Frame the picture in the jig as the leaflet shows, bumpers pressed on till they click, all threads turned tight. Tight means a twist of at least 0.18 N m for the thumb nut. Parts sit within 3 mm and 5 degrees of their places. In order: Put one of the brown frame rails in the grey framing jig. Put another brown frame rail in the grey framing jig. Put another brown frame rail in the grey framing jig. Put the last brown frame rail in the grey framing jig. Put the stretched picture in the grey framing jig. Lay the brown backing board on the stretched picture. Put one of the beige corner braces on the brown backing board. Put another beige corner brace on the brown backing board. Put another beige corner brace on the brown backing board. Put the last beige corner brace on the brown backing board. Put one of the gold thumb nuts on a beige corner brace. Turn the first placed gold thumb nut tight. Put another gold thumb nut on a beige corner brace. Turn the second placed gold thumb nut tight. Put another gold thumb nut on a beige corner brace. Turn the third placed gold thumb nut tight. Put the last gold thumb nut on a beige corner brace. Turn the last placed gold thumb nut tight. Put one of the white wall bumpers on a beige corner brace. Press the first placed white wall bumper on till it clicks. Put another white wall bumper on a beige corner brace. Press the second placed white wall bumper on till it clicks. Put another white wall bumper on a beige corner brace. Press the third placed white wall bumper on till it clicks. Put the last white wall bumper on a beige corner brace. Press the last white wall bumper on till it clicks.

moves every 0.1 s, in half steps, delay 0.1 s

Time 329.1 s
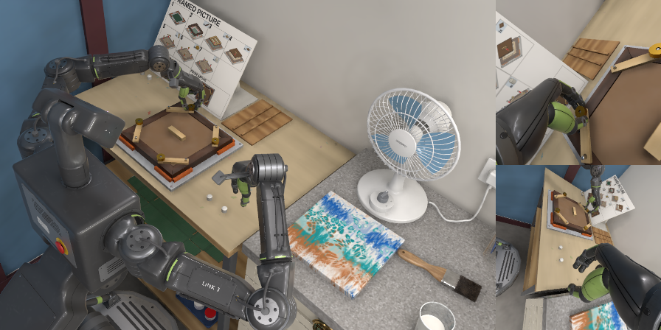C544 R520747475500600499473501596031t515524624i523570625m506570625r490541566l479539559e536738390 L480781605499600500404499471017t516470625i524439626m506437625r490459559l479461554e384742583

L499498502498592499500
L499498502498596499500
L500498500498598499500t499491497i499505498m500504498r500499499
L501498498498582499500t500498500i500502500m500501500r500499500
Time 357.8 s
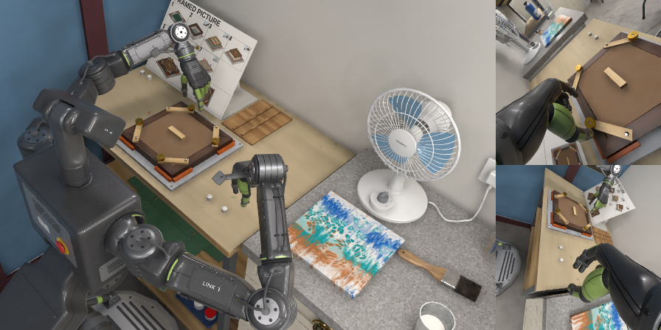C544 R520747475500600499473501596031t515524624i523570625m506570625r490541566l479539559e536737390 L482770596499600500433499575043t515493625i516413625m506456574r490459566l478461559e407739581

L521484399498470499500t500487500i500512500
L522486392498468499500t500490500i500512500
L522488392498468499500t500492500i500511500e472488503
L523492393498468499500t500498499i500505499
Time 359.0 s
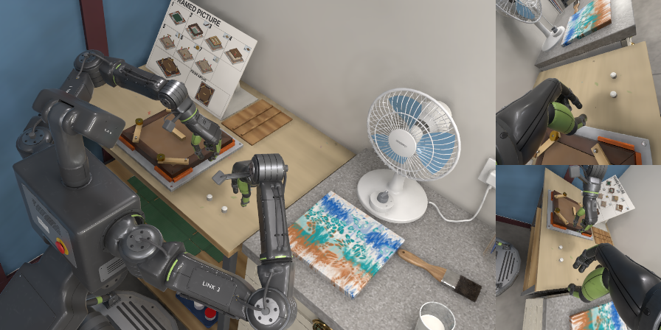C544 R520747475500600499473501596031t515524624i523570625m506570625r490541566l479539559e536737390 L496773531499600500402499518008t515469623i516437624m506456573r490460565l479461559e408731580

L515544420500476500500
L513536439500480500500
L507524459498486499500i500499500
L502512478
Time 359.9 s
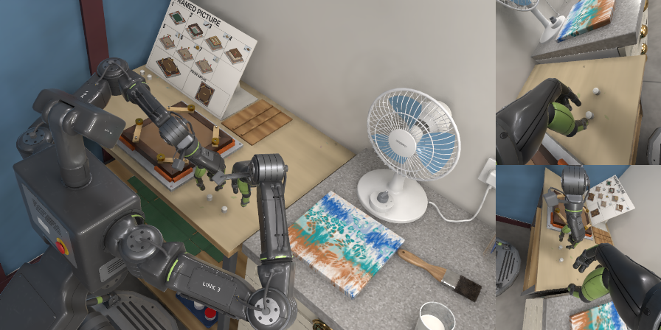C544 R520747475500600499473501596031t515524624i523570625m506570625r490541566l479539559e536737390 L500783514499600499400499499015t515474624i515433625m506456574r490460566l478461560e425732573

L496514502501500498500
L496524502
L496532502
L497532500e500512503
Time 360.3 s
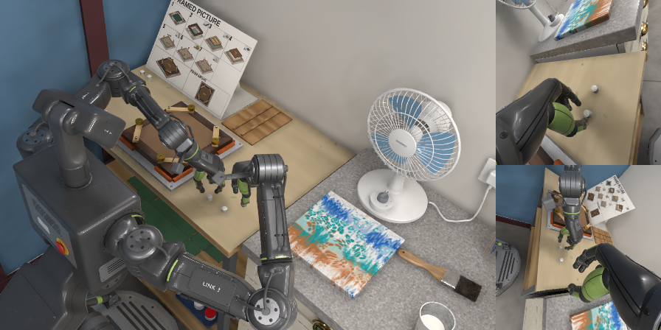C544 R520747475500600499473501596031t515524624i523570625m506570625r490541566l479539559e536737390 L500787514500600500400500499015t515474624i515432625m506456574r490460566l478461560e425734574

L497524500t500499500
L497514500t500495500i500504500
L498508499
Lt500495500i500504500
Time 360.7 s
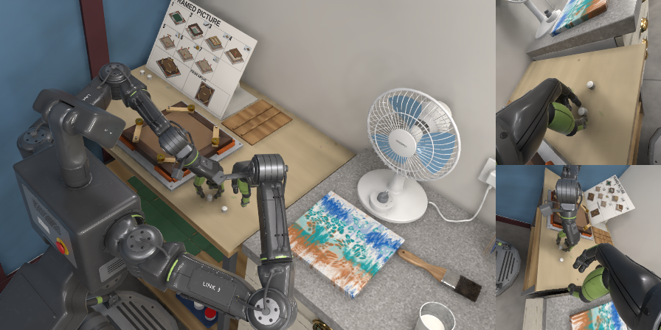C544 R520747475500600499473501596031t515524624i523570625m506570625r490541566l479539559e536737390 L500792514500600500400500499010t515471624i515435625m506456574r490460566l478461560e426737574

Lt500496500i500504500
Lt500496500i500504500
Lt500496500i500504500
Lt500498499i500502499
Lt501493498i501507498m500500498r500500498l500500499
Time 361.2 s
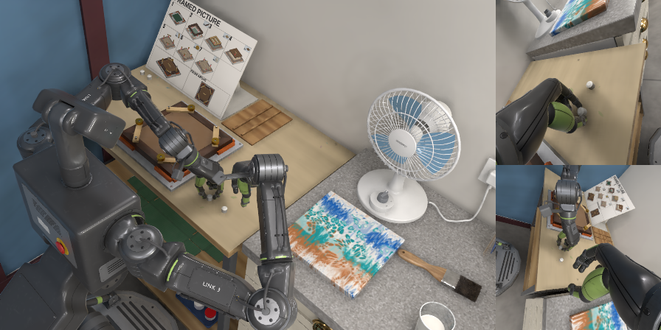C544 R520747475500600499473501596031t515524624i523570625m506570625r490541566l479539559e536737390 L500792514500600500400500499005t515467625i515438626m506456574r490460566l478461560e426737574

Lt501488496i502511496m500500497r500500497l501500497
Lt501488496i502511496m500500497
Lt501487496i502512496m500500497r500500497l501499497
L496494502m500500497r500500497
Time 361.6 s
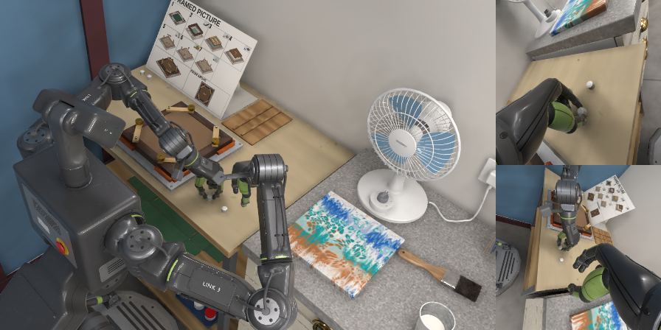C544 R520747475500600499473501596031t515524624i523570625m506570625r490541566l479539559e536737390 L500792514500600500400500499004t515466624i516439625m507456571r490460563l479461557e426737574

L496486502m500500497l500500498
L491470511500506500500m500500497r500500497l500500498
L481454523500512500500
L466440542500522500500m500500497r500500497l500499498
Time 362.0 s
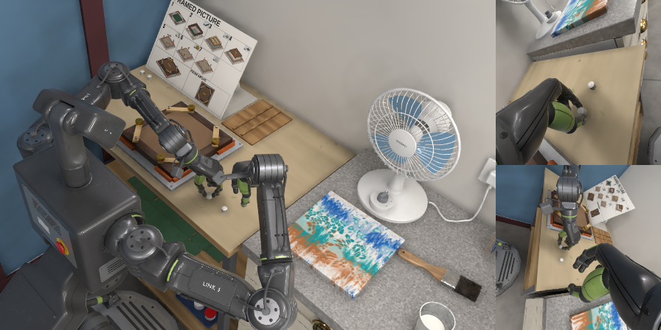C544 R520748475500600499473501596031t515524624i523570625m506570625r490541566l479539559e536737390 L499788516500600500400500502004t515466624i516439625m507456568r491460560l479460554e421734575

L453432560500532500500
L443436575498540499500t502488496m500500497r499499498l500499498
L438450581498546499500
L442476576500542500500
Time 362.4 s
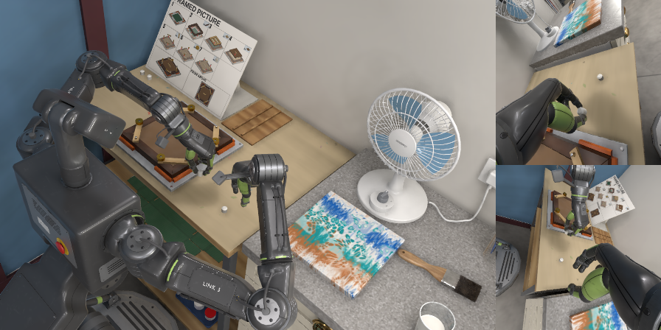C544 R520747475500600499473501596031t515524624i523570625m506570625r490541566l479539559e536737390 L491776527500600500403500523004t515466624i516439625m507456565r490460558l479459552e406732580

L453500562500536500500m500499498r500499499l500499499
L468516544499524502500
L483520525499512502500
L493514509502506501500r500498499
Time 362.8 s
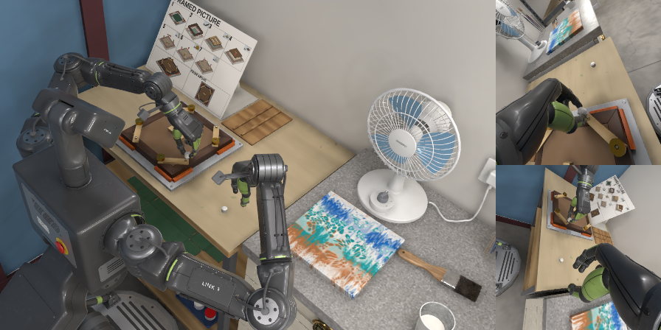C544 R520747475500600499473501596031t515524624i523570625m506570625r490541566l479539559e536737390 L481775541501600499412501547004t515466624i516439625m507455563r490458556l478458551e391737583

hold
hold
hold
L497502500
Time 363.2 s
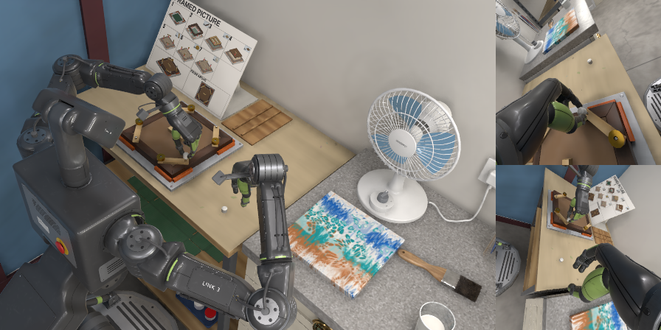C544 R520747475500600499473501596031t515524624i523570625m506570625r490541566l479539559e536737390 L480777542500600500413500549004t515466624i516439625m507455562r490457556l478458551e390738583

L497506500
L499506502
L500506500e500498500
L498504499e497496500
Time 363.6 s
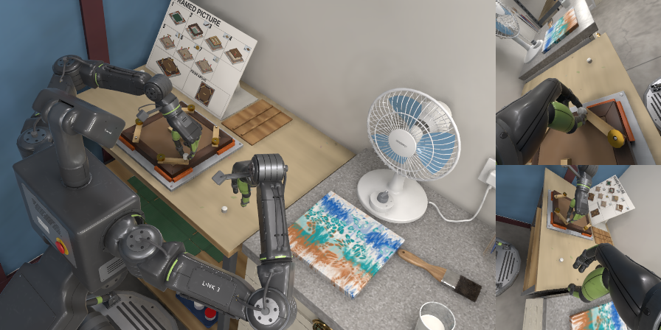C544 R520747475500600499473501596031t515524624i523570625m506570625r490541566l479539559e536737390 L480778542500600500413500549004t515466624i516439625m507455562r490457556l478458551e390739583

L498504499
L497504500
L497504500
hold
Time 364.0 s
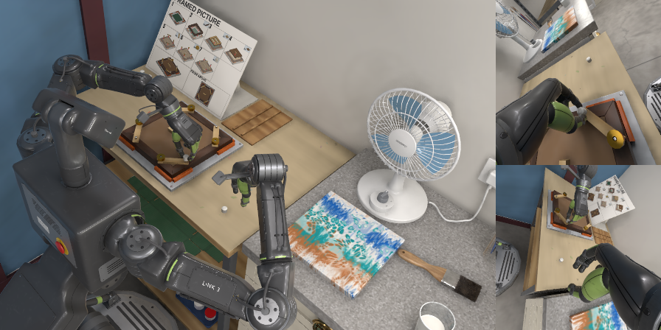C544 R520747475500600499473501596031t515524624i523570625m506570625r490541566l479539559e536737390 L480780542500600500413500549004t515466624i516439625m507455562r490457556l478458551e390739583

hold
hold
Lt503479492i503520492m500500502r500501501l500501501
L498502499t505468485i506531485
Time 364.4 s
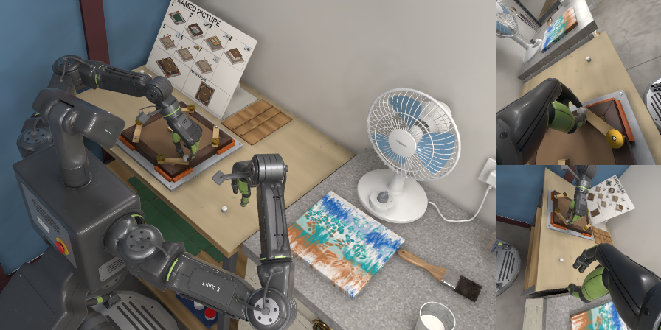C544 R520747475500600499473501596031t515524624i523570625m506570625r490541566l479539559e536737390 L480780542500600500413500549004t515466624i516439625m507455563r490457556l478458551e390739583

L498504499t505466483i507533482m500500501
Lt505466483i507533482r499499500
L497500500t502482493i503518493
Lt500501500i500500501r501500500
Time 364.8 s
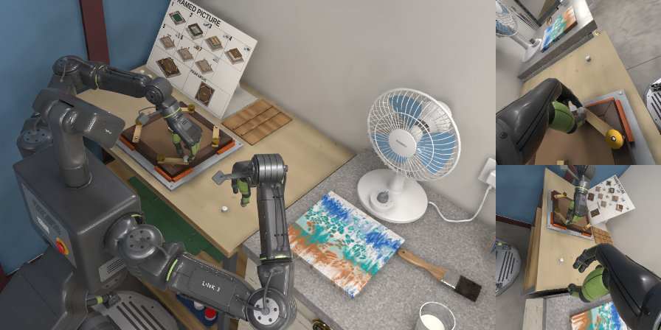C544 R520747475500600499473501596031t515524624i523570625m506570625r490541566l479539559e536737390 L480781542500600500413500549003t515465624i516440625m507455564r490457557l478459552e390739583

Lt500503500i500498500r501501500
Li500498500
hold
hold
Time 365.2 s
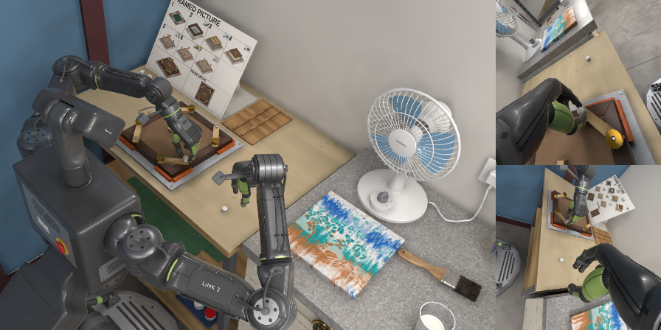C544 R520747475500600499473501596031t515524624i523570625m506570625r490541566l479539559e536737390 L480781542500600500413500549007t515468624i516437625m507455564r491458557l478459552e390739583

L498496499
L500492500
L500488500t500498501i500504500m499501511r499502509l501502508
L498486499
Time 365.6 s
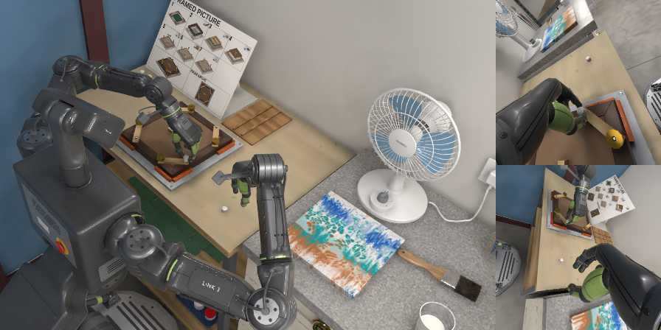C544 R520747475500600499473501596031t515524624i523570625m506570625r490541566l479539559e536737390 L480780542500600500413500549007t515468624i515437625m507455564r491458557l478459552e390739583

L498486499t500497500i500505500
L497486500t501489496i502511496m500500501r500500501l500500501
Lt503475490i505523490m500500497r500499498l500500498
Lt505464482i507534481r500500497l501500497
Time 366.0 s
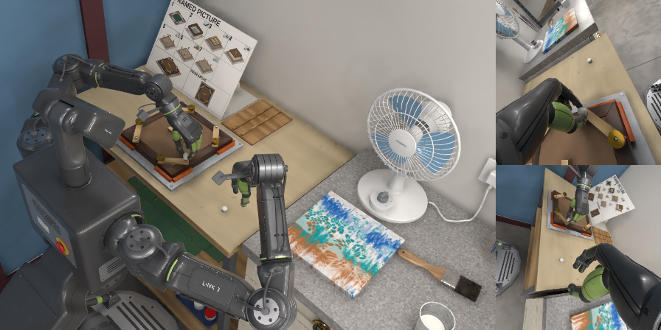C544 R520747475500600499473501596031t515524624i523570625m506570625r490541566l479539559e536737390 L480777542500600500413500549003t515466624i521440625m506456573r490460565l478461559e390738583

L498502499m500500497r500500497
L498508499t511469484i497532481m500500497r500500497l501499497
L497510500t518472487i503531483m500500497r500500497
L497510500t520478492i502523490m500500497l500500498
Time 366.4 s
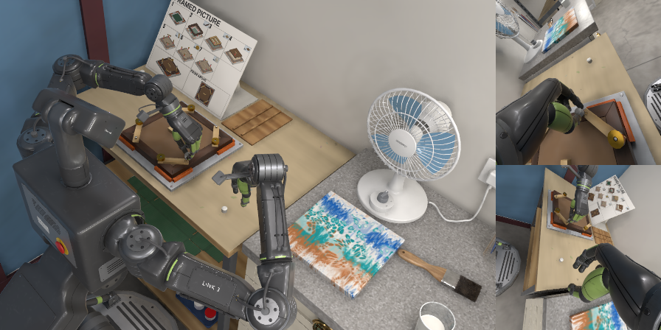C544 R520747475500600499473501596031t515524624i523570625m506570625r490541566l479539559e536737390 L480779542500600500413500549000t504462622i518442625m506456569r490460561l479460555e390739583

L497508500t520485495i501515494m500500497r500499497l500500498
L496512499t519483494m500500497l500500498
L496516499500500500500t513478492i502520492m500500497r500499497l500499498
L496514502t504479492i503520492m500500497r500499498l500499498
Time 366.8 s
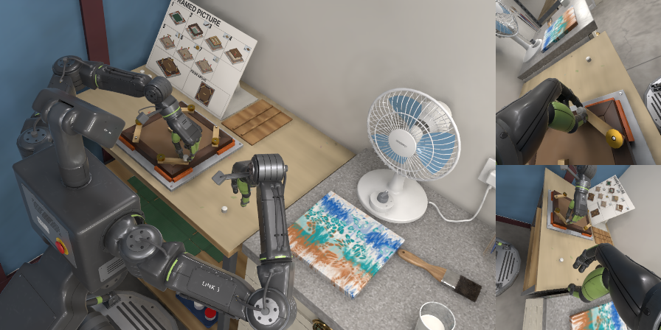C544 R520748475500600499473501596031t515524624i523570625m506570625r490541566l479539559e536737390 L480781542500600500413500549001t522464623i516440625m506456565r490459558l478460553e390740583

L494510501t499481493m500499498
L493512499t497478491i504525489m500499498r500499499l500499499
L493516499t497475489i504529486r500499499
L493522499t498472487i505532483
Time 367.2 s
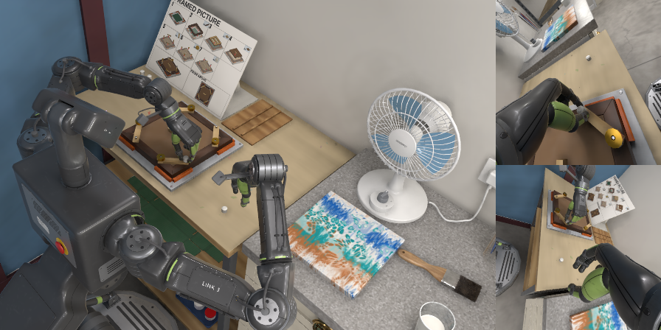C544 R520747475500600499473501596031t515524624i523570625m506570625r490541566l479539559e536737390 L480781542501600500413501549001t522463623i518439625m506455562r490458556l478458551e389740583

Lt499484494i501519493
L500500503500500500500t502500500i501501500m500500501
L499500504t502504501i502497501r500501500
Lt501505501i501496500
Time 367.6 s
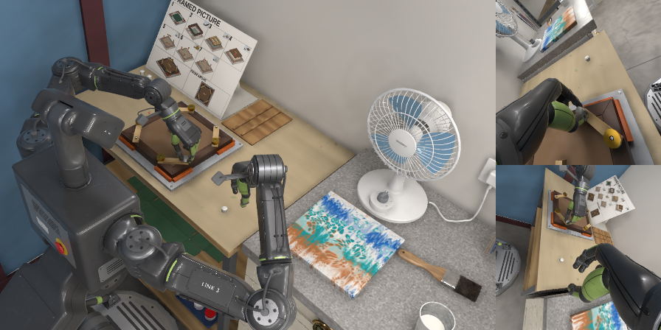C544 R520748475500600499473501596031t515524624i523570625m506570625r490541566l479539559e536737390 L480781542501600500413501549002t523463623i517438626m506455563r490458556l478458551e389741583

Lt498509501i500494500m500500502r500501502l500501501
Lt494512501i499494499m500501505r500501506l501502505
Lt492513502i499497500m500502507r500501505l500501503
Lt491512501m500501507l501501506
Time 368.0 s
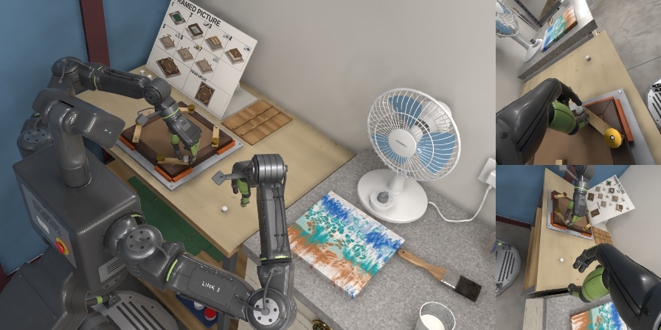C544 R520747475500600499473501596031t515524624i523570625m506570625r490541566l479539559e536737390 L480781542501600500413501549012t519470623i516432625m506456568r490459561l478460555e389741583

L496494502t492510501i499501500m500500506r500500502
L496484502t493509501m500500502r500500502l501501504
L497480500500500500500t498501501m500500502r500500502
Lt502496500r500500502l500500501
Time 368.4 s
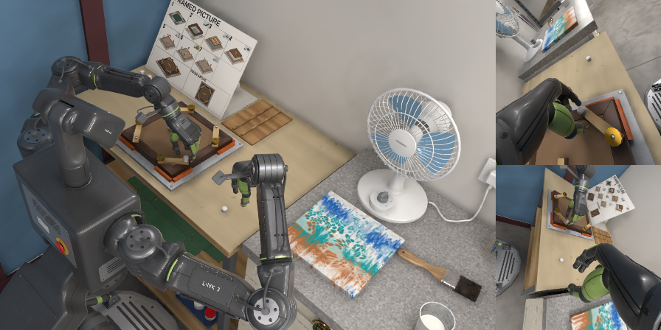C544 R520747476500600499473501596031t515524624i523570625m506570625r490541566l479539559e536737390 L480779543501600500413501549021t511480625i516432625m506457573r490460563l479461559e389740583

Lt504494500r500500502
Lr500500502
hold
L500494500t501494500i500505500
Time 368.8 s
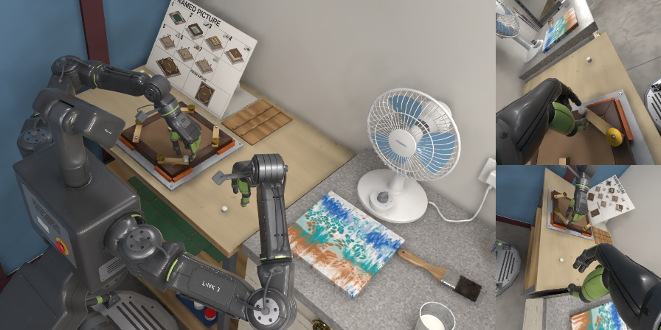C544 R520747475500600499473501596031t515524624i523570625m506570625r490541566l479539559e536737390 L480779543501600500413501549015t515474625i515432625m506457574r490460566l479461560e389739583

L500490500t500494500
L501488498499500502500t500495500i500505500
L503488500t500495500i500505500
Lt500495500i500505500
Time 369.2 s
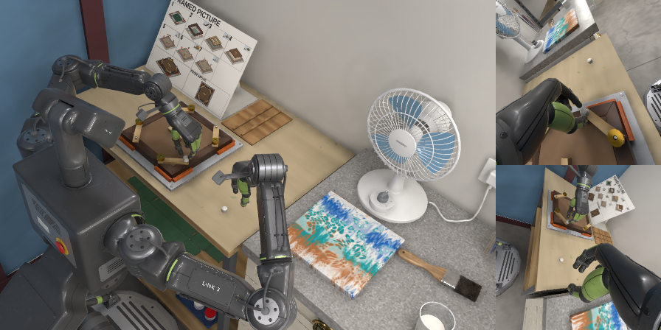C544 R520747475500600499473501596031t515524624i523570625m506570625r490541566l479539559e536737390 L480777542500600499413500549007t515469625i516437626m506457574r490460566l479461560e390739583

L500498500t499495500i500505500
L498502499t500495500i501505500
L497504500t500494500i501505500
L497506500t500494500i501506500
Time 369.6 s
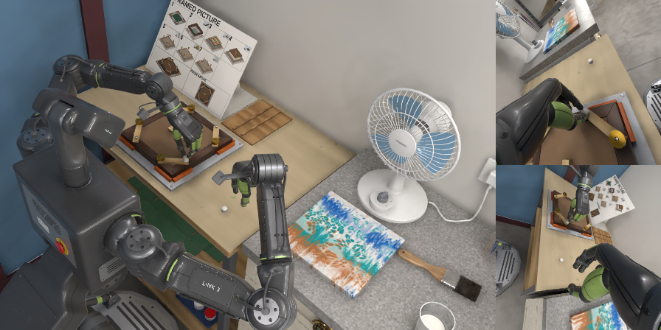C544 R520747475500600499473501596031t515524624i523570625m506570625r490541566l479539559e536737390 L480777542500600499413500549000t515462625i516444626m506457574r490460566l479461560e390739583

L497508500t500497499
L497512500t501490496i502510496m500500499r500500499l500500499
L497516500t501488496i502512496m500500498r500500498l500500498
L494520501t501487496i502512496m500500497r500500497l500500497
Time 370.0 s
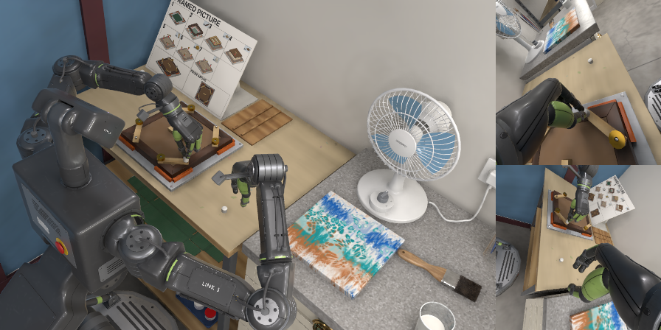C544 R520747475500600499473501596031t515524624i523570625m506570625r490541566l479539559e536737390 L481778542501600499413501549000t515459624i517447626m506457573r490460565l479461559e390739583

L493522502t501491497i501508497
L493526502500502503500
L493530502
L493536502
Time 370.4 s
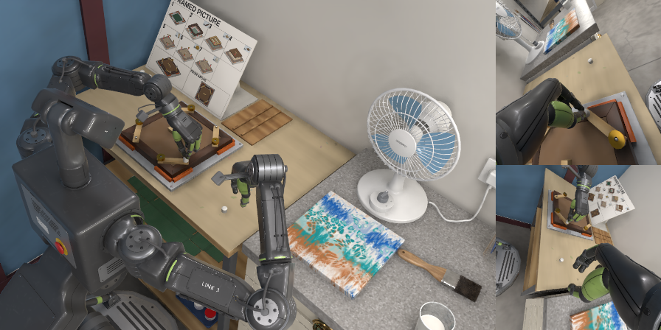C544 R520747475500600499473501596031t515524624i523570625m506570625r490541566l479539559e536737390 L481778542502600500413502549000t515459624i517447626m506457571r491460563l478461557e390740583

L500500503500500500500
L499500502499500504500
Lt501491498i501509497
Lt501492498
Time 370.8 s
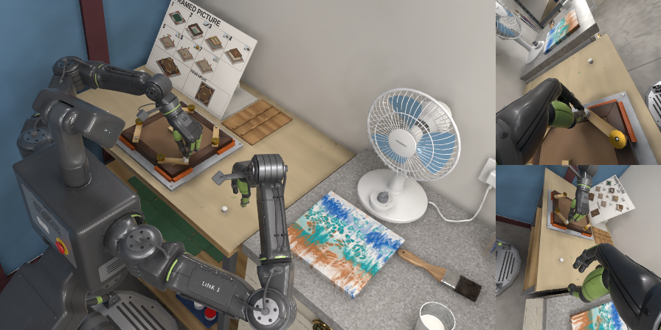C544 R520748476500600499473501596031t515524624i523570625m506570625r490541566l479539559e536737390 L481778543501600499413501549000t515458624i517448626m506457571r491460563l478461556e390740583

hold
hold
L497492500500500503500i501508497
L497480500t501497499i501504499r499500501l500500501
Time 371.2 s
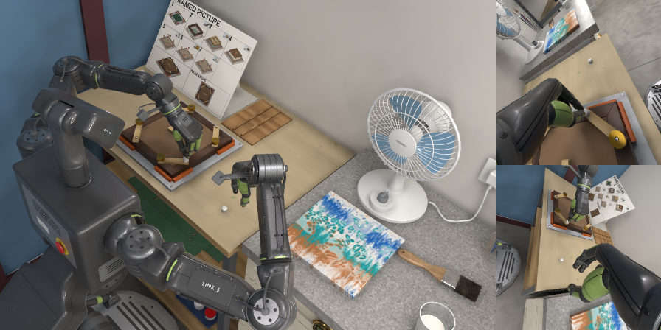C544 R520747475500600499473501596031t515524624i523570625m506570625r490541566l479539559e536737390 L480777542500600499413500549000t514458624i516447626m506457571r491460563l478461556e391739583

L498470499t501508500i500494500m500500502r500500502l500500502
L498470499t501515500i499486500m500500503r500500502
L497480500t500515500i498486500r500500502l500500502
Lr500500502
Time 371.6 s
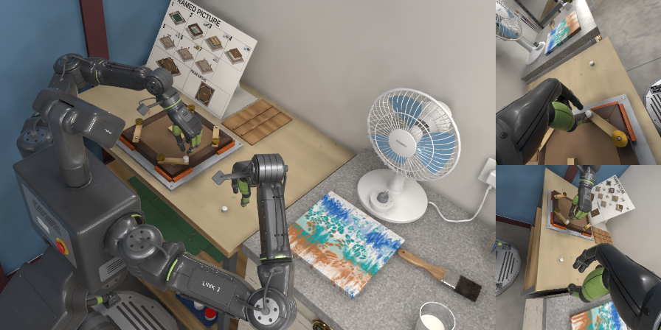C544 R520747475500600499473501596031t515524624i523570625m506570625r490541566l479539559e536737390 L480772542499600499413500549009t515470624i516436626m506457574r490460565l478461559e391737583

L497498500l501500501
hold
hold
L507496488500496500500
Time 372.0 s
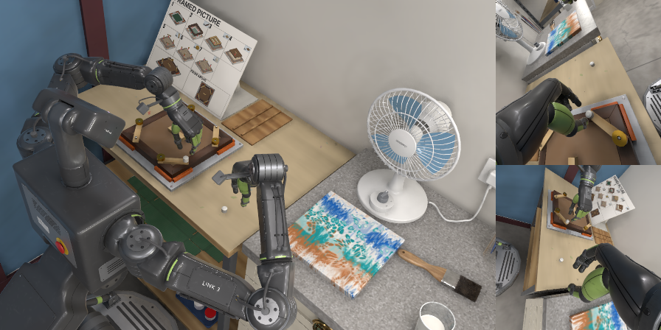C544 R520747475500600499473501596031t515524624i523570625m506570625r490541566l479539559e536737390 L480772542499600499413500549015t515474624i515433626m506457574r490460566l479461560e391737583

L519494477500490500500
L535494456500484500500
L550496437501476498500e561470490
L559506422501470498500e582462481
